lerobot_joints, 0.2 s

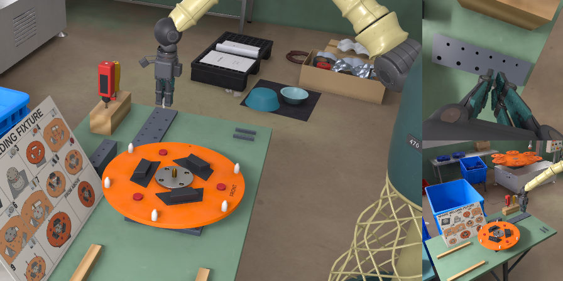R joints 153 44 -14 100 -44 -47 37, 636 -647 101, 1 -1 -100, -64 -76 0, 8. Torso joints 579. Base. Camera 1309 812 911, -44 -74 -51, -88 46 9
{"j1.pos": 153.5, "j2.pos": 43.9, "j3.pos": -13.6, "j4.pos": 99.6, "j5.pos": -43.6, "j6.pos": -46.7, "j7.pos": 36.6, "grip.pos": 7, "t1.pos": 579.4, "forward.pos": 0.0, "left.pos": 0.0, "turn_left.pos": 0.0}

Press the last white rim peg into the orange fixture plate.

{"j1.pos": 153.4, "j2.pos": 39.8, "j3.pos": -10.5, "j4.pos": 104.2, "j5.pos": -42.5, "j6.pos": -45.5, "j7.pos": 42.1, "grip.pos": 0, "t1.pos": 579.8, "forward.pos": 0.0, "left.pos": 0.0, "turn_left.pos": 0.0}
